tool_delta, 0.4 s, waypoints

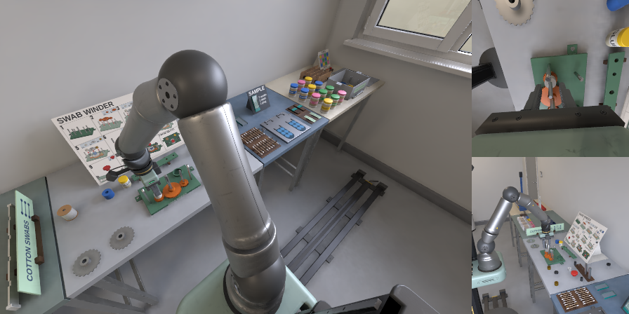R -303 598 392, 0 100 0, -63 0 78, 35. Base. Camera 674, 0 73 68, 100 0 0

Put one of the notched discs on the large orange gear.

R515496430500499500508
